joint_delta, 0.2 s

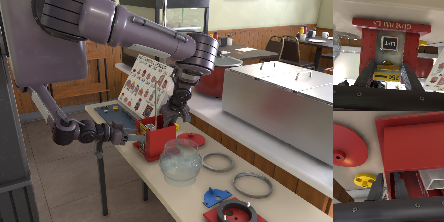R joints 71 15 -106 73 -42 3 56, 485 71 101, 0 47 -88, -100 0 0, 20. L joints -13 23 -72 93 71 -5 20, 345 72 92, 95 0 -30, 0 100 -1, 52. Torso joints 877. Base. Camera -65 -845 618, 47 79 -39, 86 -50 1

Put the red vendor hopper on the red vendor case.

R519524512539481496513500 L468507503525506519471500 B500500500
